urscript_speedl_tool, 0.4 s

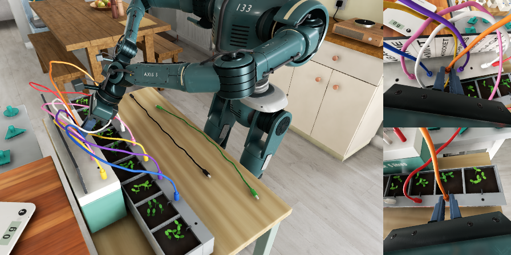R -342 558 922, -45 77 -45, -70 0 71, 12. L -307 479 610, -62 77 -15, -24 0 97, 12. Base. Camera 673, 0 61 79, 100 0 0

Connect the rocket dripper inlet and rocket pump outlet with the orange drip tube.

speedl(in_tool([-0.021, 0.002, 0.025, 0.00, 0.00, 0.00]), a=5) # right
rq_move(254) # right
speedl(in_tool([-0.018, -0.001, 0.022, 0.00, 0.00, 0.00]), a=5) # left
rq_move(255) # left
set_base([0.000, 0.000, 0.000])
